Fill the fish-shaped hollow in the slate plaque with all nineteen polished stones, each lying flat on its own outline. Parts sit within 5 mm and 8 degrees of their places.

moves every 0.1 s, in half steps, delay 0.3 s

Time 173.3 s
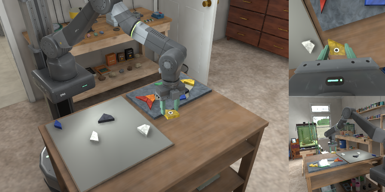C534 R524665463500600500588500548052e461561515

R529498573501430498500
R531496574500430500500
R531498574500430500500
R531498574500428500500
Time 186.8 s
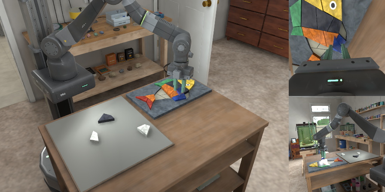C534 R543668506500600500584500446028e470561538

R500502500
R497500501498500499500
R497500501
hold
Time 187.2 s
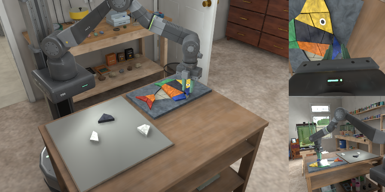C534 R549670508500600500582500443028e474566539

hold
hold
hold
R497498498
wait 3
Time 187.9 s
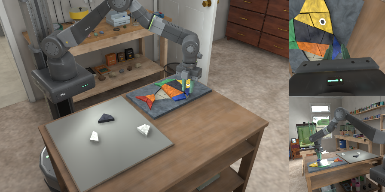C534 R549671508500600500582500443028e474566539

R496498502
R493498503
R493500503
R496502502
R497504501
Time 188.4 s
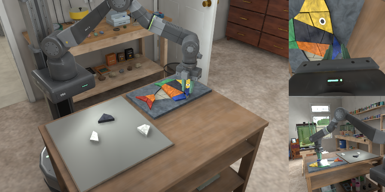C534 R548671508500600500582500443028e474565539

R497504501
R497504501
R496504502
R496504502
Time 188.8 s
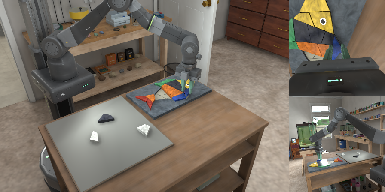C534 R548672508500600500582499443028e474566539

R496502502
R496502502
R497502501
R497502501
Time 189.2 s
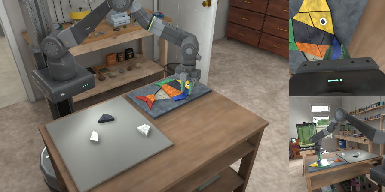C534 R548673509500600500582500443028e474566539

R498502499
hold
hold
hold
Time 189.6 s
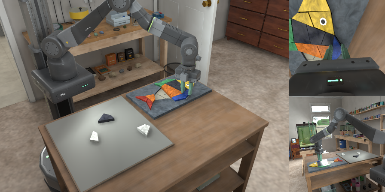C534 R548674509500600500582500443028e474567539

R497496501500500500523
hold
hold
hold
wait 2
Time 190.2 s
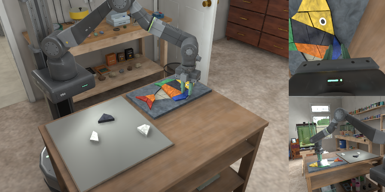C534 R548674509500600500582500443029e474567539

R497490501
R497476501
R490466494500494500500
R471470482500486500500
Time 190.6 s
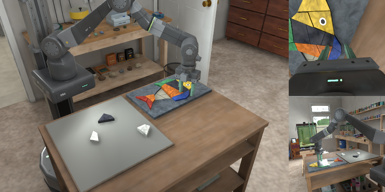C534 R548674509500600500582500443051e474567539

R446474461500474500500
R420476442500462500500
R403478429500452500500
R394484424500448500500
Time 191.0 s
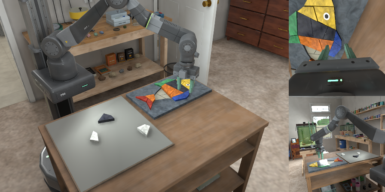C534 R542668505500600500588500452051e469560537

R391488422502446501500
R391492422501444503500
R393494423499444502500
R393496423500446500500
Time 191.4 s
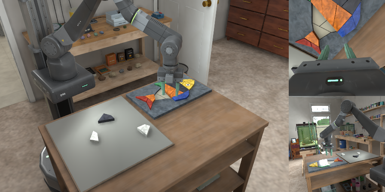C534 R520664488500600500599500489051e458550529

R391498422500446500500
R391500422500444500500
R393498423499444502500
R393498423499446502500
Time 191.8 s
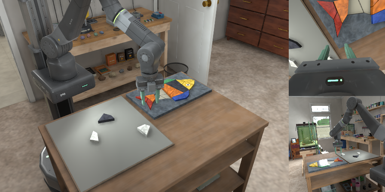C534 R497664471500600501596499529051e447544519

R393502423500446500500
R394504421500444500500
R394506424499446502500
R398508426499448502500
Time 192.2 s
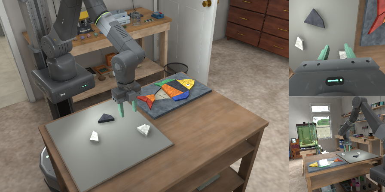C534 R474664454500600501576499565051e436542509

R414510438500454500500
R438512456498466499500
R465510478497482501500
R485504493499492502500
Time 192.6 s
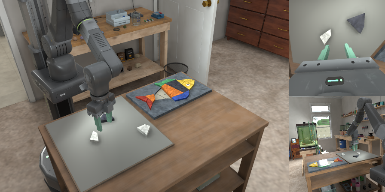C534 R454666439500600501549499587051e429542501

hold
hold
hold
hold
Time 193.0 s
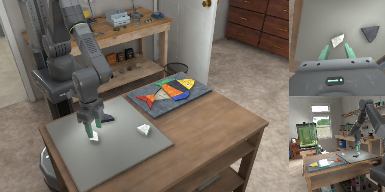C534 R448668435500600501537499593051e425544497

R502498501
R503498502
hold
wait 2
R497514505498502499500
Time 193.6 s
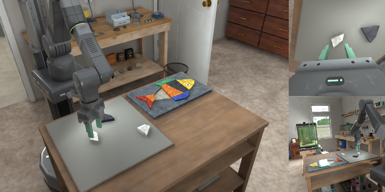C534 R448668435500600501538500593051e425544497

R496528507
R497530505
R499524502
R499520502
R499516502
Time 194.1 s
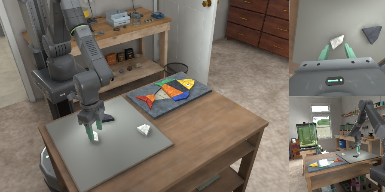C534 R448672435500600500538500592051e426545496

R499508502
hold
hold
R499498502500500500460
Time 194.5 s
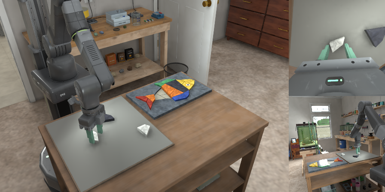C534 R448676435500600500538500592051e428547494

R499498502500500500460
R499498502500500500460
hold
R500500500500500500490
R500500500500500500490
R499498502500500500490
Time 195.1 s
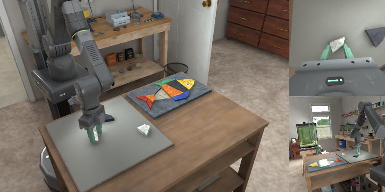C534 R448676435500600500538500592041e428547493

R499492502
R501484503
R501476503
R501472503500502500500
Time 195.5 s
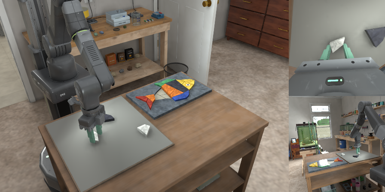C534 R448675435500600500538500592041e427547494

R510472511500512500500
R523478527500524500500
R542482546500542500500
R557482560500558500500
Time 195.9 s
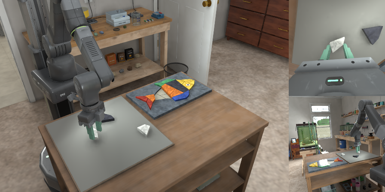C534 R448671436500600500540500592041e426545495

R564484567500568500500
R568486569500572500500
R568490572500572500500
R568494572500572500500
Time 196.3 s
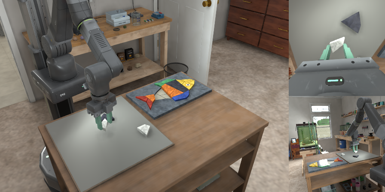C534 R458667446500600500569500572041e429542502

R568496569501572498500
R568498569501572498500
R567498571501572498500
R567498571500572500500
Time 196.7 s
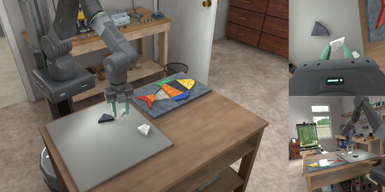C534 R474666461499600500597501526041e436540512

R568498569500574500500
R568498569501574498500
R567500571501572498500
R567504571500572500500
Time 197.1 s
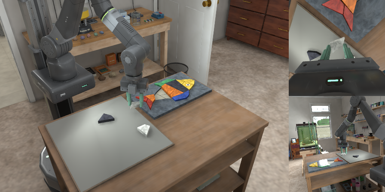C534 R489665476499600500596501472041e442540521

R567506571500572500500
R566508568498572499500
R564510567500570500500
R560512562501566498500
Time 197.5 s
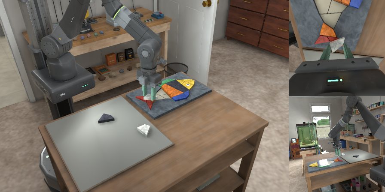C534 R506666493499600500563500422041e451543531

R545514548501552498500
R529512533501534498500
R512510515501516498500
R502506504
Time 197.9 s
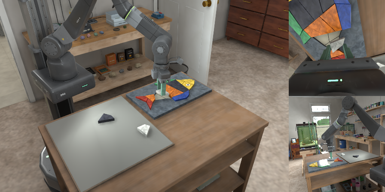C534 R519669506499600500520500402041e458548538

hold
hold
hold
hold
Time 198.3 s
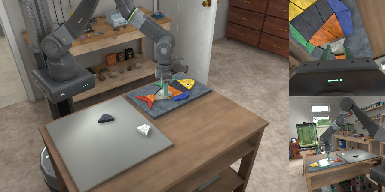C534 R521671508500600501513501401041e460549539

R496498500
R494498498
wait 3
R497500501497502501500
R497502501
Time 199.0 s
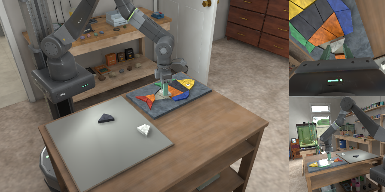C534 R520671508500600501513501401041e460549538

R497506501
R497508501
R497510501
R497510501
R497508501501500498500
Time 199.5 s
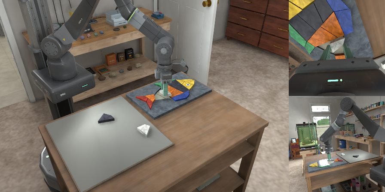C534 R520673508500600499513500401041e461550539

R497506501
R497504501
R500504500
R501502498
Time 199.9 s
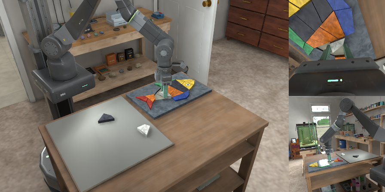C534 R520675508500600500513500401041e462551538

R501500498
hold
R498498499
hold
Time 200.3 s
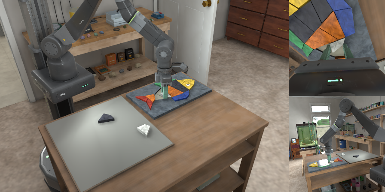C534 R521676508500600500513500401041e462552538

hold
hold
R497498501500500500517
hold
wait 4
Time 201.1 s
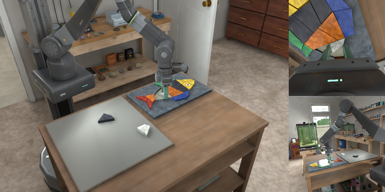C534 R521676508500600500513500401041e462552538

R497490501
R497476501
R492462490500494500500
R486454470500484500500
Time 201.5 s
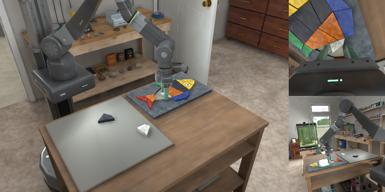C534 R521676508500600500513500401058e462552538

R474458441500468500500
R461466412500450500500
R451478391500438500500
R447488381500432500500
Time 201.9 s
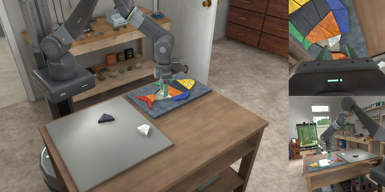C534 R519668503500600500521500402058e459548537

R446494380500430500500
R446498380500430500500
R447502381500432500500
R448508384499434502500
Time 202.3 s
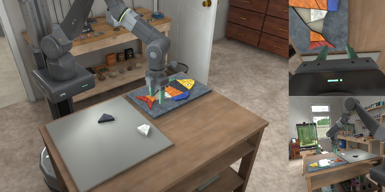C534 R507664476500600500568500427058e452547522

R455512403499444502500
R467516432500458500500
R480514461498476499500
R491506485498490499500
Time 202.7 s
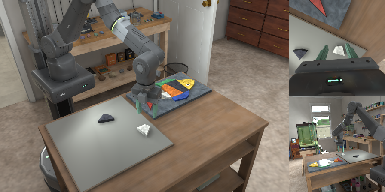C534 R498665454499600500592501462058e449550511

hold
hold
hold
hold
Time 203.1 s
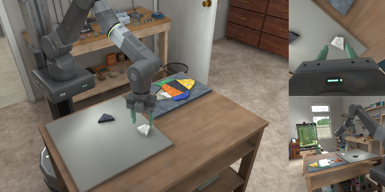C534 R494668446500600500597500477058e448554505

hold
R501500503
hold
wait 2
R498510499
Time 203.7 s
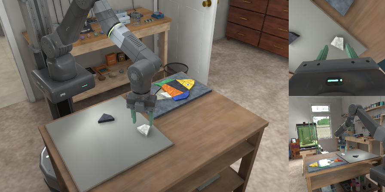C534 R495668447500600500597500477058e448554505

R498524499
R498528499
R497522501
R497516501
R499512502
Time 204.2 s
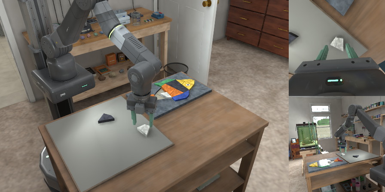C534 R495671446500600500597500477058e449555504

hold
hold
hold
R497498501500500500460
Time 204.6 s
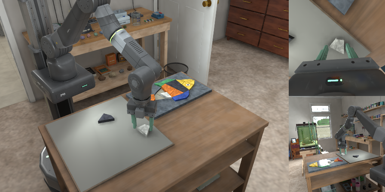C534 R495675446500600500597500477058e451557503

R497498501500500500460
R497498501500500500460
hold
R499500502500500500490
R499500502500500500490
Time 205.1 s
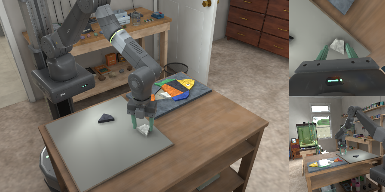C534 R494675446500600500597500477053e451557503

R499496502500500500490
R499488502
R500480500
R500472500
R498472506500494500500
R502476515500484500500
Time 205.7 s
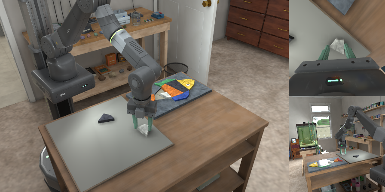C534 R494674447499600500597501477049e450557503

R508480531500466500500
R514482545500448500500
R517484556500438500500
R518486561501432498500
